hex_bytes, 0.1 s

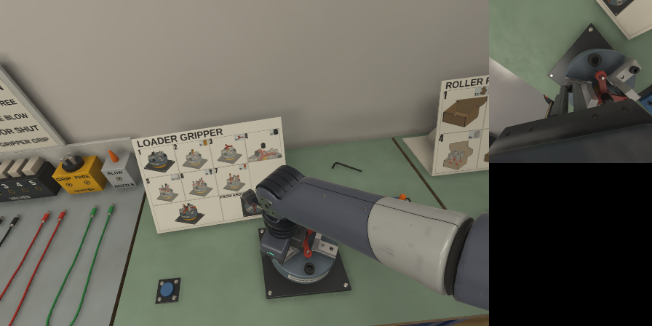R 30 550 238, 0 100 -1, 46 1 89, 12. Base. Camera 683, -7 72 69, 100 10 0

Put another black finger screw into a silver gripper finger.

800800800808804559C1E800800800
